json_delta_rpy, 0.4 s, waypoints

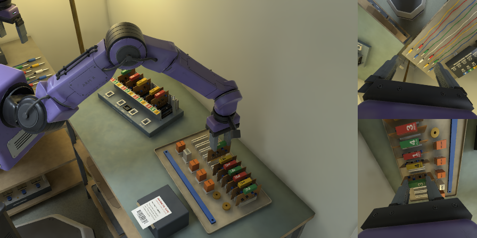R 373 -652 118, 1 0 -100, -79 61 0, 43. L 443 216 266, 0 0 -100, 0 100 0, 94. Base. Camera -435 -858 1018, 66 29 -69, 40 -91 0

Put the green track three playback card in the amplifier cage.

{"right": {"position": {"x": 68.1, "y": 128.3, "z": 63.7}, "rotation": {"roll": 0.0, "pitch": 0.4, "yaw": 5.2}, "grip": 0.32}, "left": {"position": {"x": 0.2, "y": 0.3, "z": -0.1}}, "base": {"forward": 0.2, "left": 0.0, "turn_left": 0.0}}
